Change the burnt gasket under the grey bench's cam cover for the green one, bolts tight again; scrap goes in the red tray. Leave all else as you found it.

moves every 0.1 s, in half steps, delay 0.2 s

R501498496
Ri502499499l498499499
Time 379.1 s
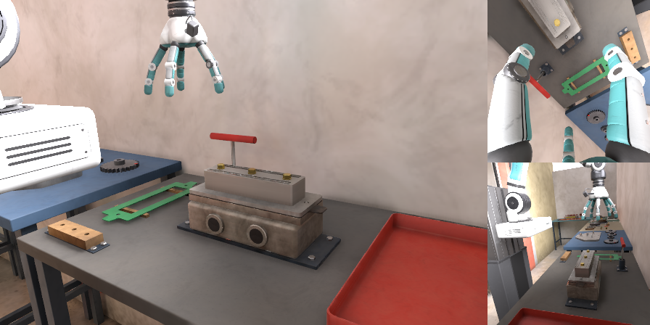C516 R466513463500600500418500557158t500410647i585472647m553573647r447573647l415472647e425401383

Ri510497495l490497495
Ri519494489l481494489
R499498497i518494489l482494489
Ri516495489l484495489
Ri512496491l488496491
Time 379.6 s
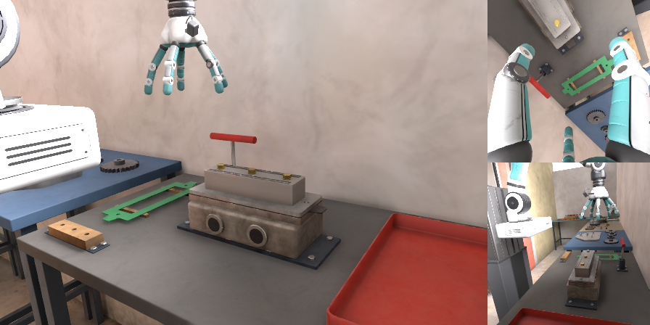C516 R466513463500600500418500557158t500410647i598468640m553573647r447573647l402468640e426401383

hold
hold
R507500492500502500500
R532504475500518500500t500504500m498497500r502497500
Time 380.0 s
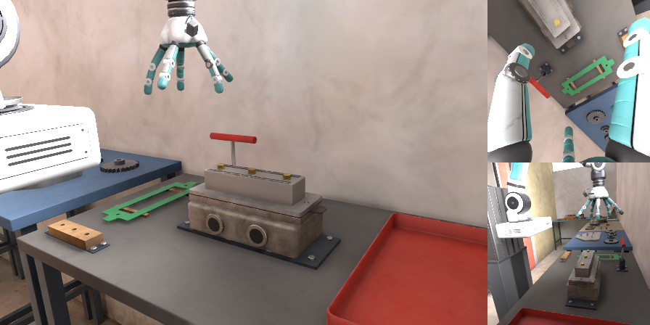C516 R466513463500600500418500557158t500410647i612463629m553573647r447573647l388463629e425401383

R563512454500536500500t500507500m496494500r504494500
R588516435502548501500t500510500m494492500r506492500
R603520428500556500500t500510500m494492500r506492500
R607522423500560500500t500509500m494492500r506492500
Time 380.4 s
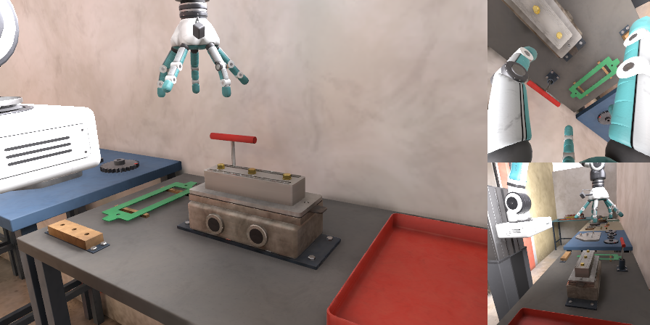C516 R475515456500600500429500571153t500416647i613463629m550568647r450568647l387463629e427401382

R606522425501560498500t500507500m494491500r506491500
R593518433499552497500t500505500m494491500r506491500
R574514445498542499500t500505500m494491500r506491500
R541506468499524497500t500506500m494491500r507491500
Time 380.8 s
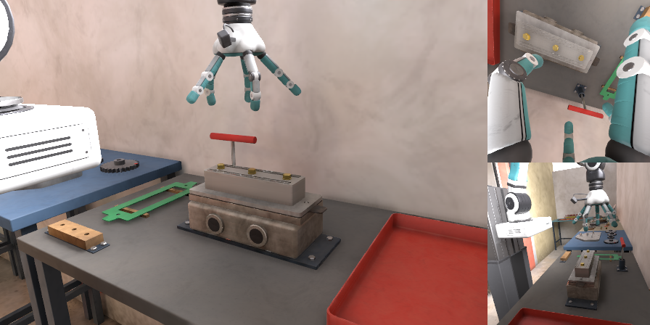C516 R499520440499600501467499594128t500427647i613463629m542558647r458558647l387463629e435402381

R512500489499508497500t500507500m493491500r507491500
Rt500508500m493491500r507491500
Rt500508500m493491500r507491500
Rt500508500m493491500r507491500
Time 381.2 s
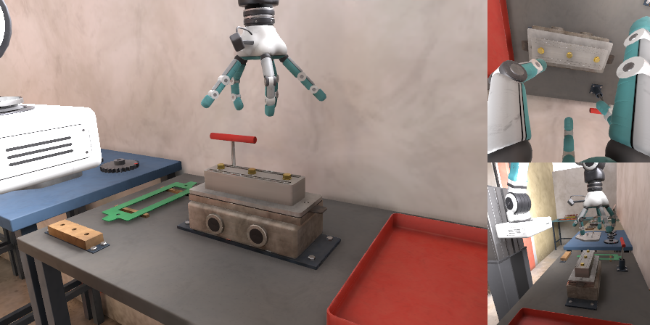C516 R506522435500600500482500598106t500434647i613463629m535547647r466547647l387463629e440404381

Rt500508500m493491500r507491500
Rt500509500m493490500r507490500
R499496496t500510500m493490500r507490500
Rt500510500m493490500r507490500
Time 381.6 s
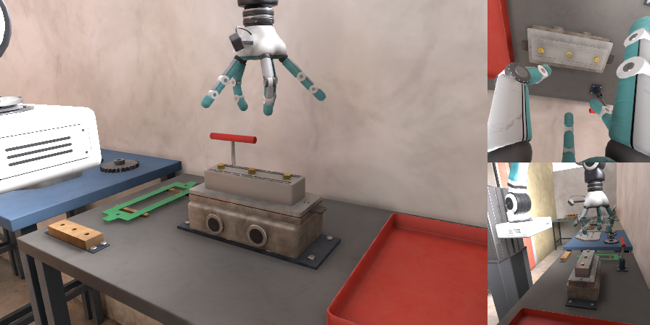C516 R506522435500600500482500598081t500444647i613463629m527537647r474537647l387463629e440404381

Rt500511500m496495500r504495500
Rt500511499m496495499r504495499
Rt500511499
Rt500511500
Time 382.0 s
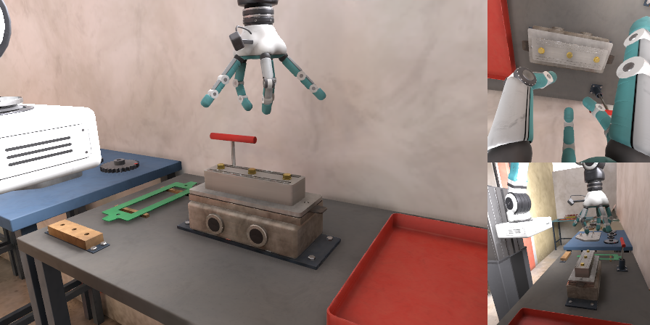C516 R506521435500600500482500598057t500457647i613463629m520527647r481527647l387463629e440403381

R498500499t500503499i499500501m498497499r502496499l501500501
R492506518500510500500t500510496i497501503m493490496r507490496l503501503
R482514547500522500500t500502500i500500499m500500501r500500501l500500499
R473522573500534500500t500505499i500500499m499498499r501498499l500500499
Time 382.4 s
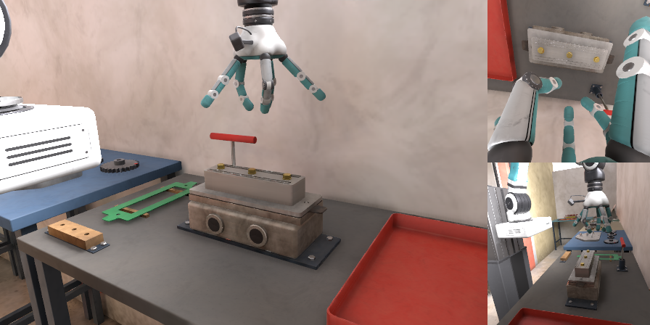C516 R506522435500600500483500599044t500467646i612463630m517524646r483523646l388463630e440404381

R467528590502544501500t500498502i502500498m504505502r496505502l498500498
R465530596502546501500i504499496m502503501l496499496
R465530596500546500500i504499496r498503501l496499496
R465528596501548498500
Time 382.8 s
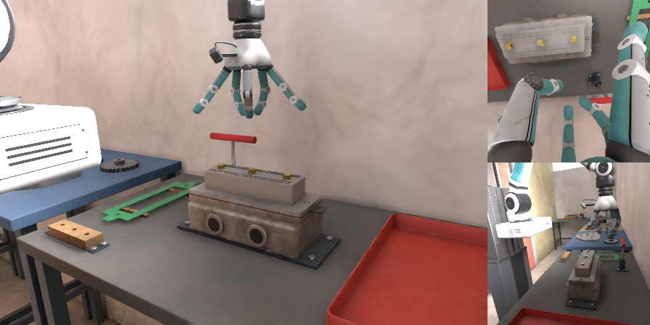C516 R500527453500600500511500599040t500471646i609465633m516522646r484522646l391465632e442407389

R464528598503548499500i504499496l496499496
R468526586502542501500i504499496l496499496
R475522572502534501500
R485514543502522501500
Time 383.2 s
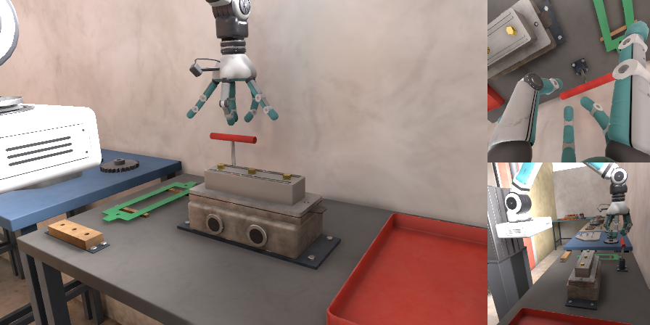C516 R492534475500600499545501589043t500470646i610465632m517524647r483524646l390464632e444414403

R493504514502510501500
hold
hold
hold
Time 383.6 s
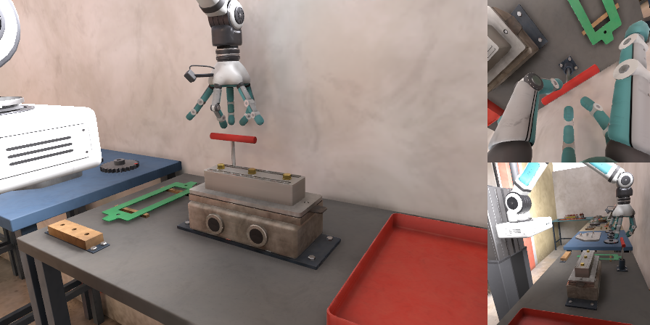C516 R489537483500600499557501582043t500470646i610465632m517524647r483524646l390465632e444419410

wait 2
R503498497
hold
R501498496
hold
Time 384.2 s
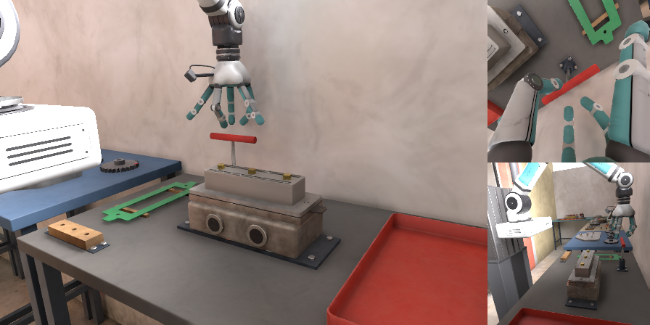C516 R489537483500600500557500582043t500470646i610465632m517524647r483524646l390465632e444419410

hold
R499520496t500502500i503499497m499498500r501499500l497499497
R499542496500498500500t500504500m497496500r503496500
R501552496
R501550496t500504500m497496500r503496500
R499550496t500504500m497496500r503496500
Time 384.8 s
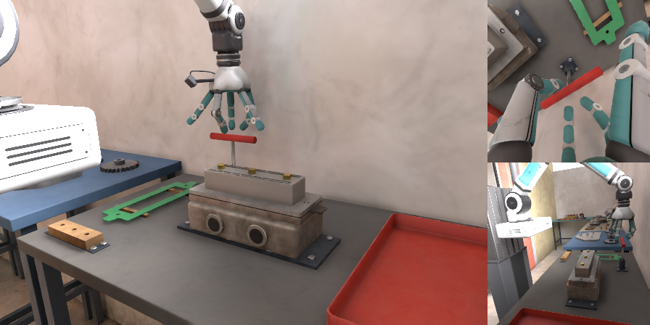C516 R489542483500600500557501582040t500472646i610465632m516523647r483523646l390465632e445421411

R499548497t500504500
R501548498t500503499m498497499r502498499l498499498
R501544498t500511495i500499500m493491495r507491495l500499500
R501524496t500499500i503499497m500499500r500499500l497499497
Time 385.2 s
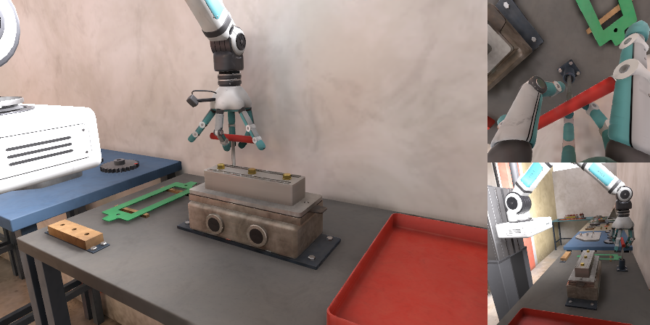C516 R489554483500600499556501583028t500478646i610465632m513518647r487518647l390464632e449427417

R501506496t500505498i501499499m497496498r503496498l499500499
R499498496t500495503i503499497m503504502r497504502l497499497
Rt500501500i502499498m499499500r501499500l498499498
Rt500497502i502499498m502503502r498503502l496499496
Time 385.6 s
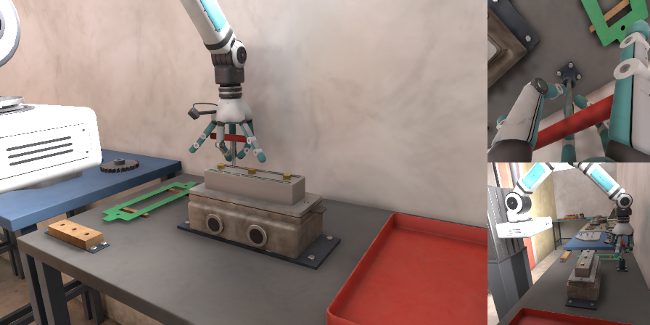C516 R489559482500600500556500583020t500481645i610464632m510514645r490514645l390464632e450429418

Ri502499498l497499497
Rt500501501i502500498m500500501r500500501
Rt500504501m498497501r502497501
Rm497496500
R501498498t500505500m497496500r503496500
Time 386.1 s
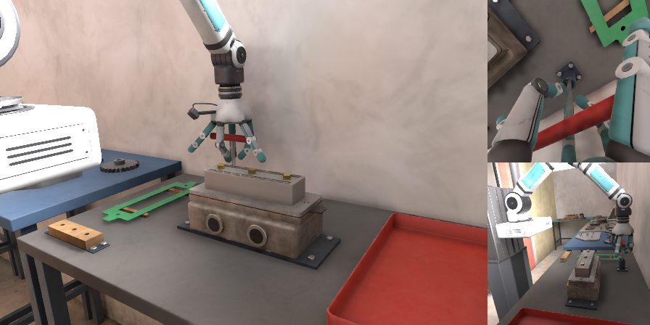C516 R489559482500600500556500583024t500480646i612463630m512516647r488516646l389464631e449429418

Rt500505500m496495500r504495500
Rt500505500m497495500r504495500
Rt500505500m496495500r504495500
Rt500506500m496494500r504495499
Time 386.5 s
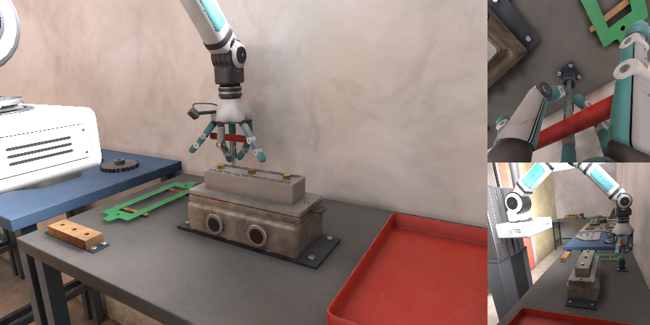C516 R489559482500600500556500583013t500486647i610464632m508512647r491512647l389464631e449429418

Rt500504497i502499498m497496497r503496497l499500499
Rt500512492i500499500m492490492r507490492l501500501
Rt500519486i497501503m488485486r511485487l504501503
Rt500521485i494502505m488484486r512484487l506502505
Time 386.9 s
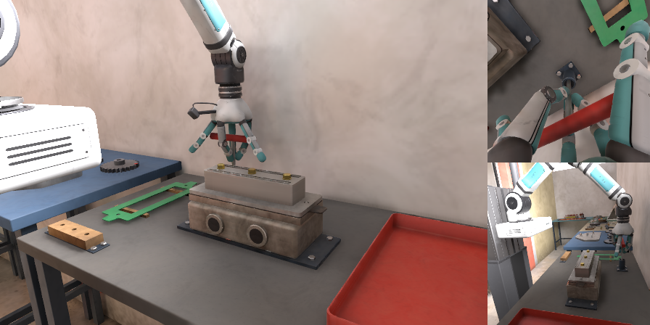C516 R489559483500600500556500583006t500489648i610464632m507508649r493509648l389464631e449428418

R501478498i493503506l507502505
R501446498t500520486i493502505l506502505
R499422496i495502504l506502504
R499410496i496501503l506502504
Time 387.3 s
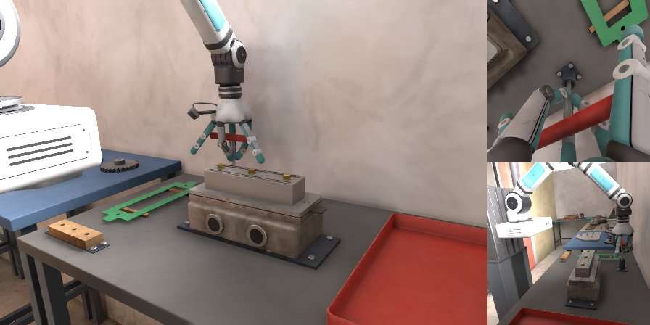C516 R489558483500600499556501583004t500490646i605466636m506507647r494508647l395466636e449428417

R500408481i496501503
R497412454i499500501l505502503
R494420430m488485487l505502503
R493426417
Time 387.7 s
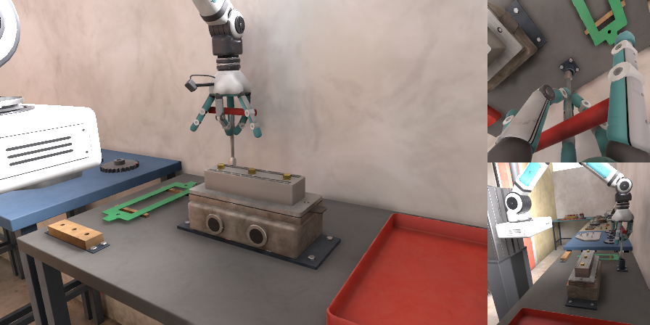C516 R489540481500600500556500583004t500490646i600467640m506507647r494508647l402468640e445419410

R492436408500500500500l504501502
R490448399
R490464393
R489482390l503501501
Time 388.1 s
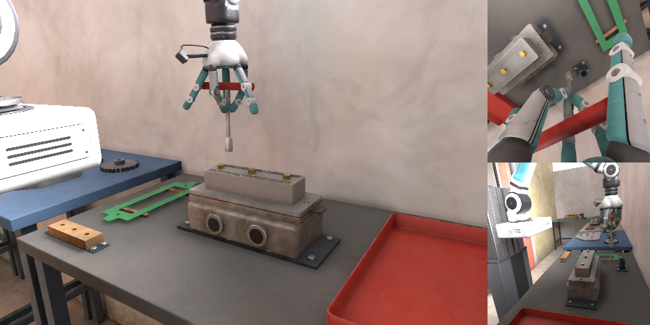C516 R488524464500600500556500583004t500490646i599468641m506507647r494508647l406470643e437407393

R490500399
R494518420
R497520448
R500510477
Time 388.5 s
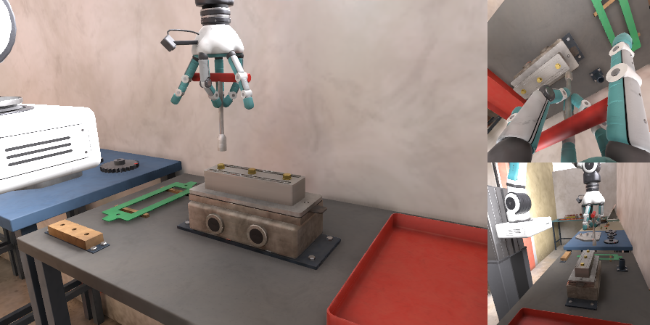C516 R485520441500600501556499583004t500490646i599468641m506507647r494508647l410471645e429400378

hold
hold
hold
hold
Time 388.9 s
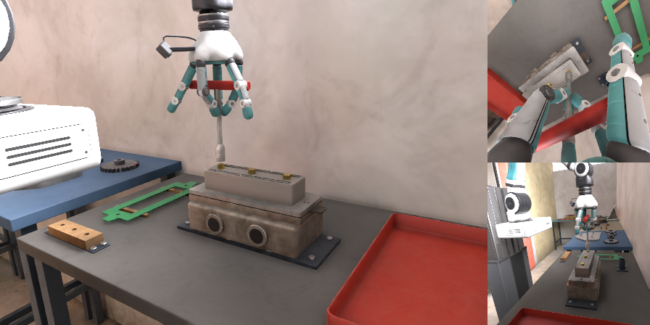C516 R485523434500600500556500583004t500490646i599468641m506507647r494508647l411471645e428400375

R499504497500510500500
R497512497500516500500
R497514497500498500500
R499512497500480500500
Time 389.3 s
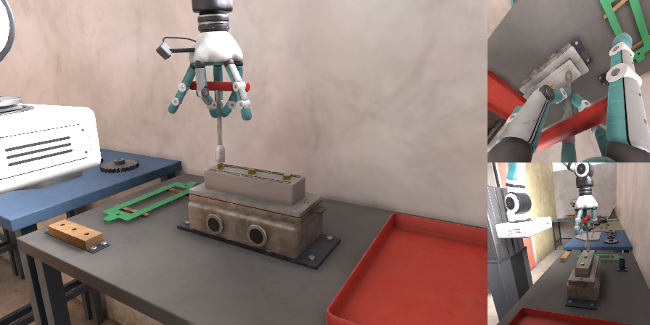C516 R485524435500600500560500580004t500490646i599468641m506507647r494508647l411471645e429400376

R501508498500482500500
hold
hold
hold
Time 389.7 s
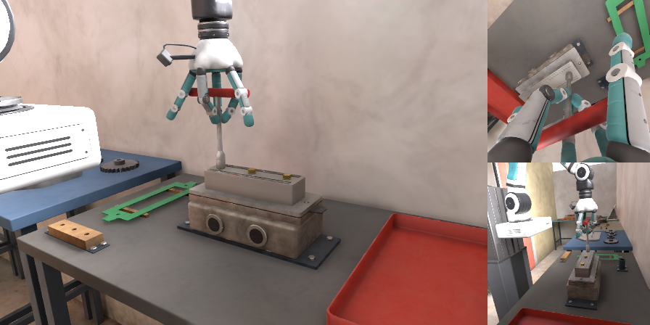C516 R485527435500600500553500585004t500490646i599468641m506507647r494508647l411471645e430400377

R498502495502498501500t500510494i501500500m493493494r507492494
R496506492t500501500m500499500r500499500
R495508490500496500500t500499500m500501500r500501500
R495514490500494500500r499501500
R495518490500488500500t500499499i499500501m500500499
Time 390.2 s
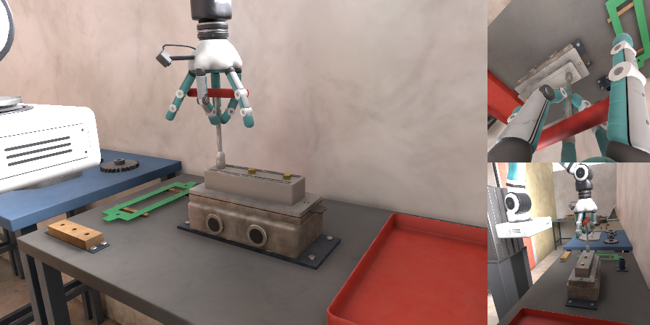C516 R484527434500600501552500586006t500489647i599468641m507508647r493509647l411471645e430400377

R493516489500482500500m500500499r500500499
R491516489500478500500t500495500i501500500m503503499r498503499l499500499
R492518487499474502500t500491501i507498495m505507499r497506498l494498497
R498514489499462502500t500489501i509497493m507511498r496508497l486496492
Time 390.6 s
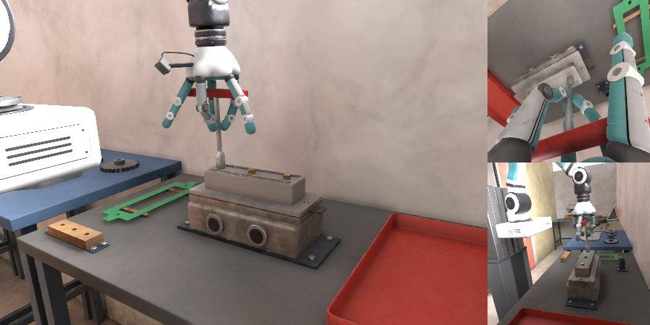C516 R483530433501600501543499591012t500488646i599468641m508511647r490513648l410470645e430400377

R503504492500450500500t500488501i507498494m508513499r495509497l477493485
R506498496500442500500t500489500i504499496m507511500r493511497l480494485
R506498496498436499500t500494500i504499497m508506501r496506500l484497486
R508498496499432497500t500497500r499502502l488499489
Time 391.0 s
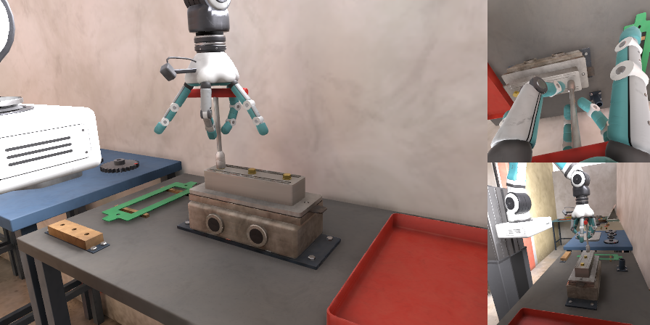C516 R483533431500600501514499599037t500475647i605466636m513524645r485522645l395464635e431400377

R508498496501436498500m504501500r501499502l495500495
R505500498500454500500m502500500r501498501l499500500
R503496499500476500500i504499497m500499500l504501504
R500478506500508500500i504499497m497498500l505501505
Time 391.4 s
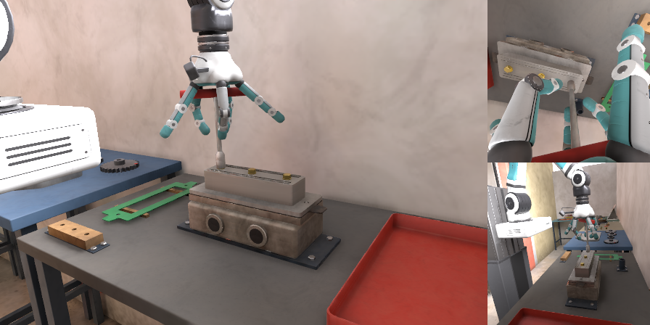C516 R485533431500600500468500595048t500470647i608465634m521527646r482526646l382462624e432401378

R498454512500532500500i504498496m497497500
R497430514500530500500
R498412512500518500500i503499497
R498410506l498499498
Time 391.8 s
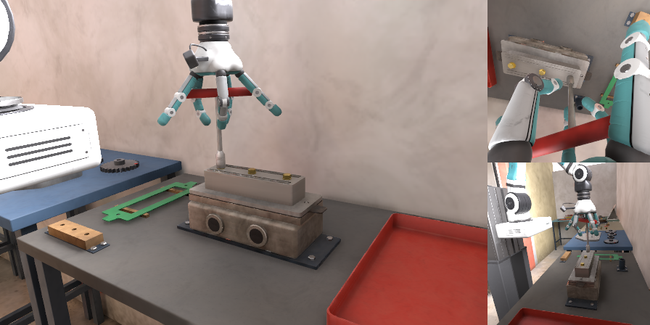C516 R485526433500600500476500597045t500470647i611464631m519525646r482524646l388464630e430400376

R499420502
R500450500
R501484498500500500500l499500499
hold
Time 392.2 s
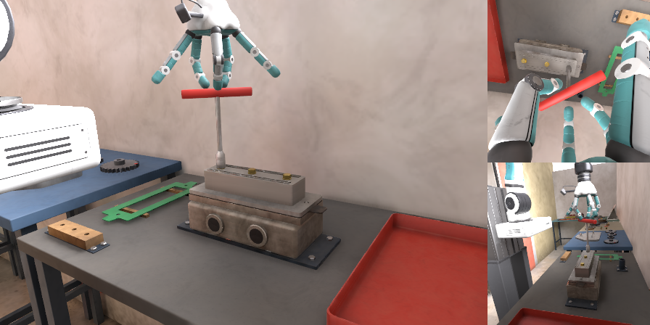C516 R484508434500600500481500598044t500470647i611464631m518524646r482524646l387463629e423398370

hold
hold
hold
Rl498499498
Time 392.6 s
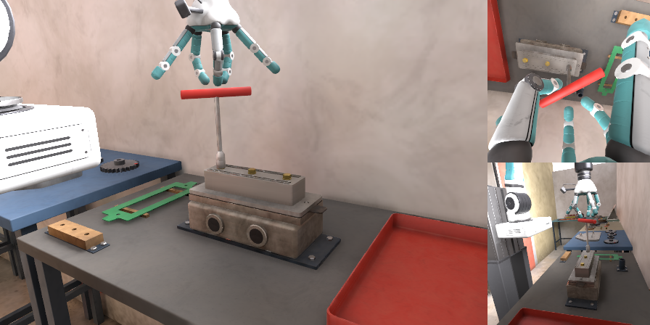C516 R484507434500600500481500598044t500470647i612464630m518524646r482524646l388464630e422398369

hold
hold
Rl500500499
hold
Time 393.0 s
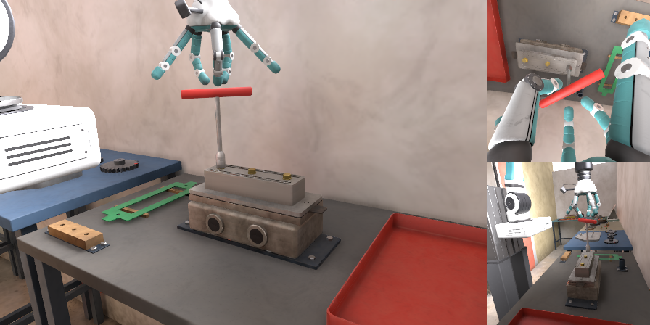C516 R484507434500600500481500598044t500470647i612464630m518524646r482524646l387463629e422398369

R501498492t500503499i501499499m499499500r501499500
R504498463t500506499m497497500r503496500
R507502437t500509500m495494500r505493500
R507514437t500511500i501500499m494492500r506491500
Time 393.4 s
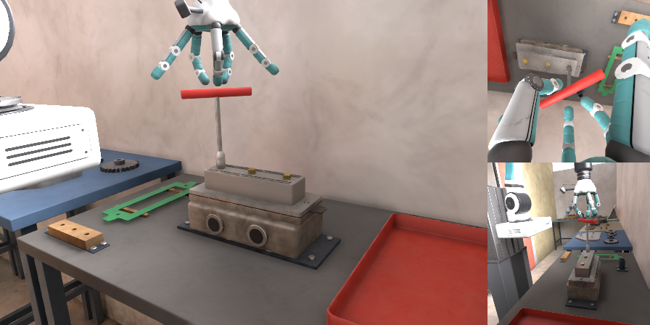C516 R485507433500600500481500598043t500472646i612464630m518524646r483524646l391465633e422398369

R511524457t500510500m493491500r507490500
R522522491t500505500m494492500r503496500
R531514519500502500500t500504500m497496500r503496500
R532506536500512500500t500501499m500499499r501498499
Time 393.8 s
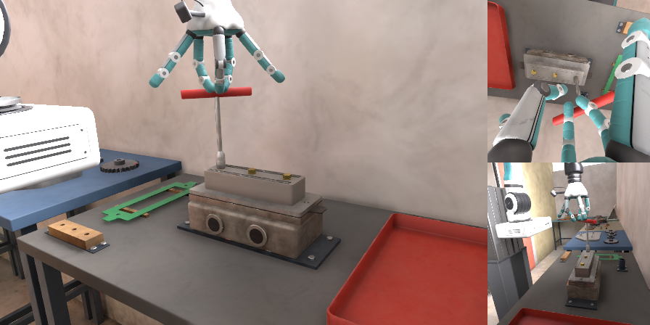C516 R487511422500600500481500598020t500484646i611464630m511516647r489515647l391465633e419397365

R526500547500520500500t500507497i500500499m497496497r505494497l497499497
R515498556500524500500t500501500i502499498m499499500r501498500l496499496
R499500563500526500500t500504498i501500499m498497499r503497498l496499497
R469498559501526498500t500508495i499500500m495494496r505493495l499500499
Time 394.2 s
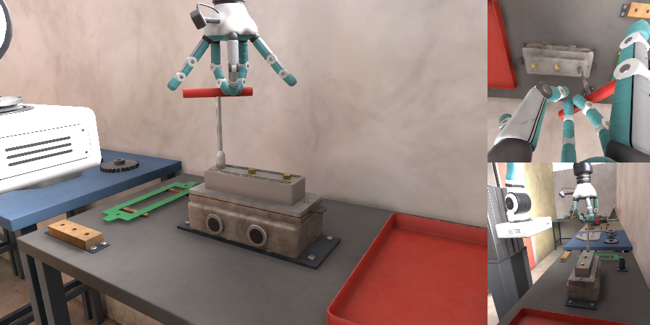C516 R493512431500600500492500600010t500488645i610464632m508511645r492511645l392465633e426399371

R442498546501524498500t500498501i503499497m501503502r499501500l496499496
R427498511500524500500t500495503r498503502l497499497
R428498475502526501500i505498495
R452498443502526501500
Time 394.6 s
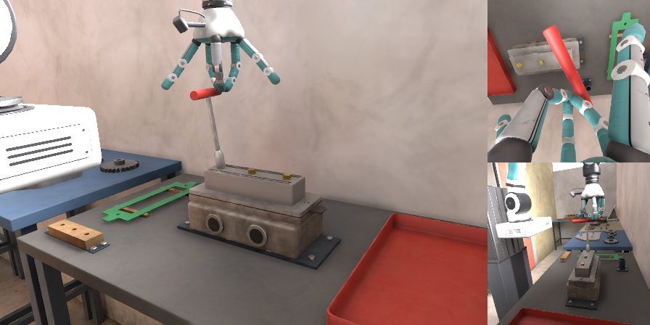C516 R485512443500600499511500599005t500491644i609465633m507508644r492508645l389464631e428400376

R479500425501524503500t500497502i503499497
R521498427499524502500t500499501i503499498
R553498444500524500500
R573500479500526500500
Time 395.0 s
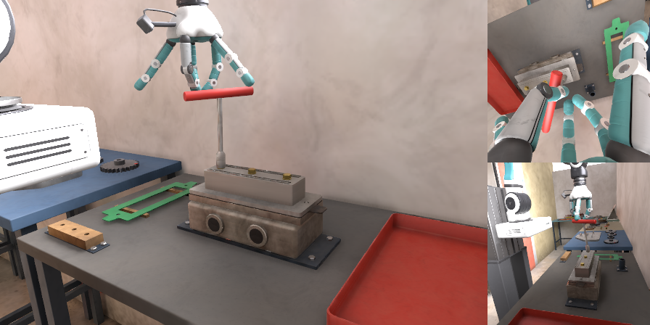C516 R476512431500600501530499595012t500486646i610464632m509511646r492511646l387464629e419397366

R576500514498526499500
R555500549498524499500
R524498570500524500500r499500501
R484498571500524500500
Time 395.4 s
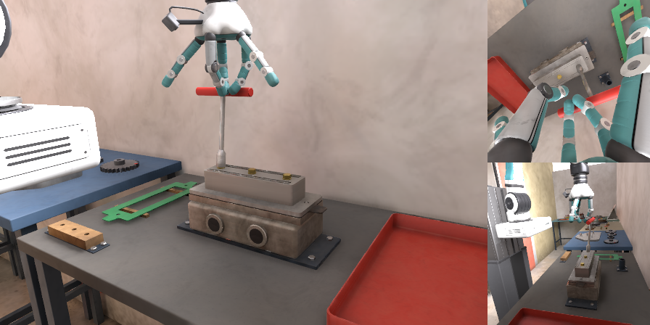C516 R491512429500600500548500588012t500486647i612463629m509511646r492511646l387464629e424398369

R451500557500524500500
R429498522501526498500
R425496485503526499500
R441496450502524501500t500499500
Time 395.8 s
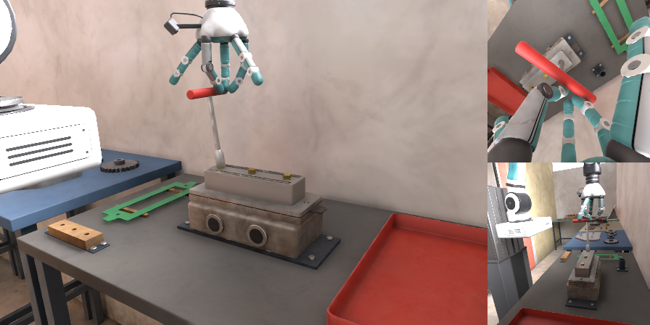C516 R486512443500600499564500577012t500486647i612463629m508511646r491511647l387464629e428400376

R472498429502524501500
R511500425499526502500
R545500437499526502500
R570500469499524502500
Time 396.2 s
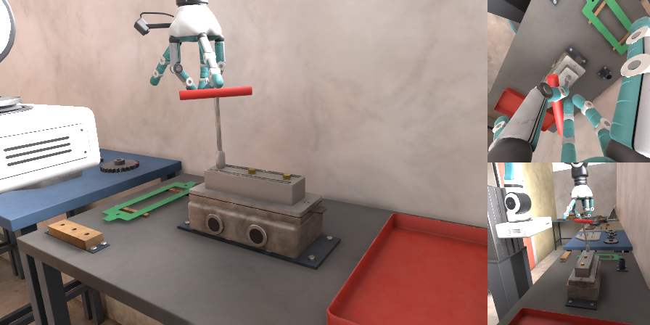C516 R476512432501600501578499563012t500487646i612463629m508512646r492511647l387464629e419397366

R577500503500524500500m499500500
R561500542498524499500r499501500
R535498565498524499500
R494498572500526500500
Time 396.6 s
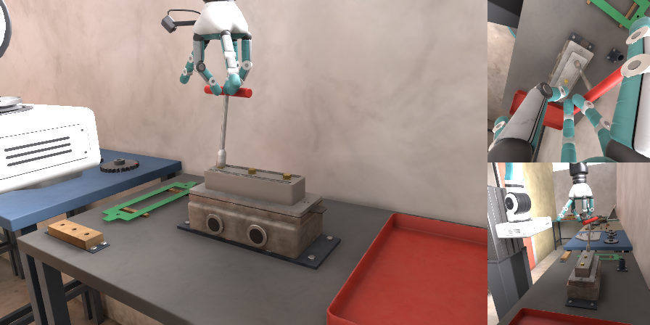C516 R490512428500600501588500547011t500486646i612463629m508509646r492511647l387464629e423398368

R458498561501526498500
R433498530501524498500m501501501
R423498497502524501500
R436498459502524501500
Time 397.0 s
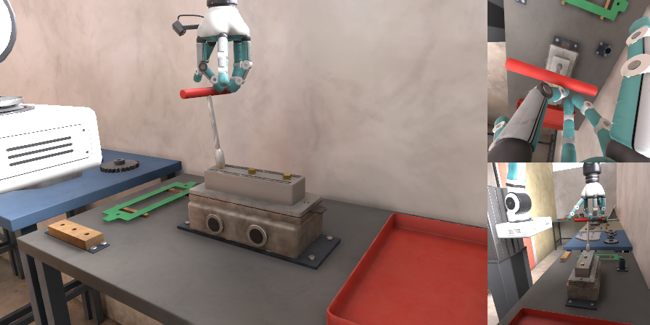C516 R487512442500600499596500529011t500487646i612463629m508511646r492511647l387464629e428400376

R464498433502526501500
R503498423500526500500
R536498432499524502500
R563500458499524502500
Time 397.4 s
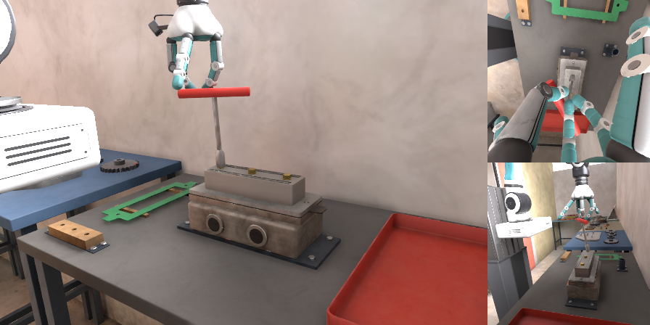C516 R476512433500600501600499510012t500486646i612463629m508512647r494512646l387464629e419398367

R578500495500524500500
R569500534498524499500
R544500562498526499500
R502500573500526500500
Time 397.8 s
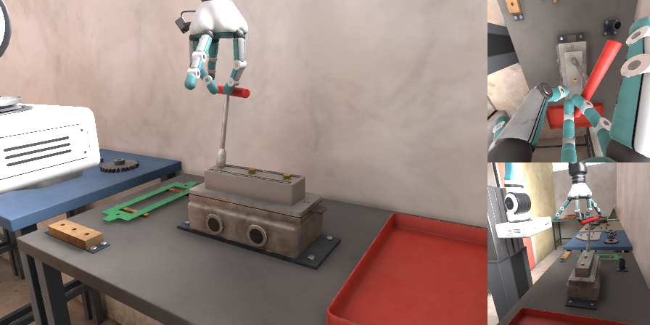C516 R490511427500600501600500491011t500486646i612463629m508510646r492511646l387464629e422398368

R466498567501524498500
R438496538501524498500
R424496505503526499500
R431496466502526501500
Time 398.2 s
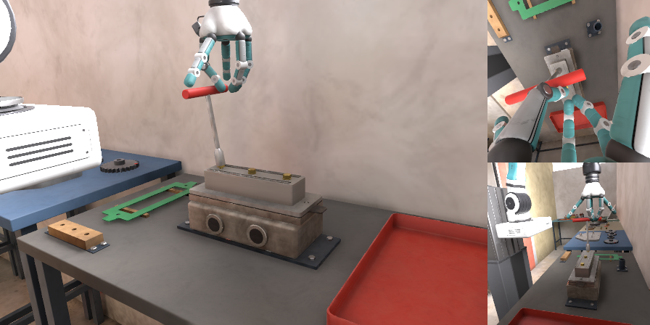C516 R488512442500600499596500472012t500487646i612463629m508511647r492511646l387464629e429400376

R451498439502524501500
R486500432500524500500
R511500436499524502500
R526500454499524502500r498500501
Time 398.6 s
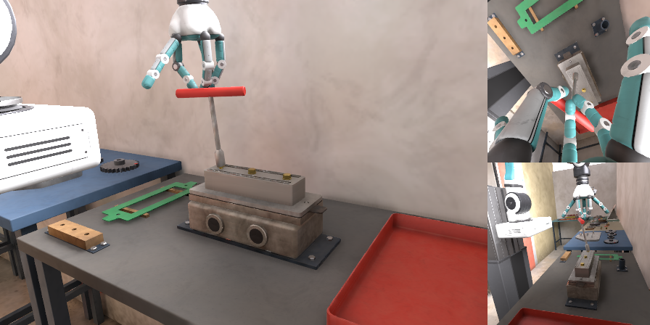C516 R476511434501600501589500454011t500486646i612463629m509511647r494512646l387464629e420398368

R532498469499526502500
R527498482500526500500
R520500492500522500500
R510500495498512499500
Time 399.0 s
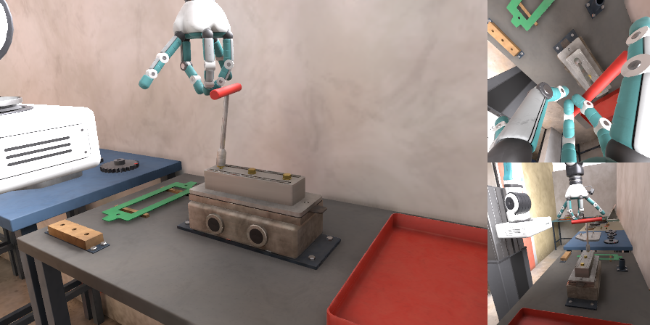C516 R481511425500600501578501438011t500486646i612463629m508510646r491512647l387464629e418397364

hold
hold
Rm501502501
hold
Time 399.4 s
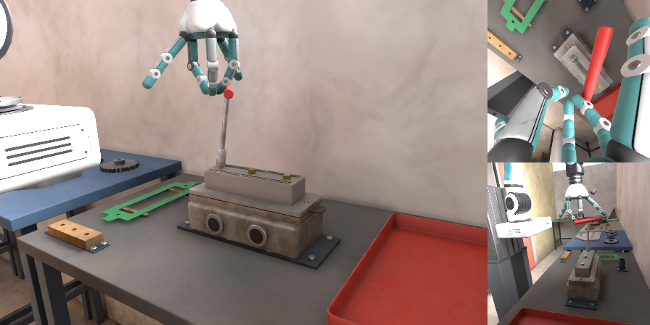C516 R483511425500600500573500432011t500486646i612463629m508511646r491512647l387464629e419397365

R496498501t500498500m502504500r499501499
R483496505t500494500m505507500r497504499
R471492509t500491500m507509500r495507500
R473482510t500489500m507509500r494509500
R488476511502492501500t500489500m506508500r493510500
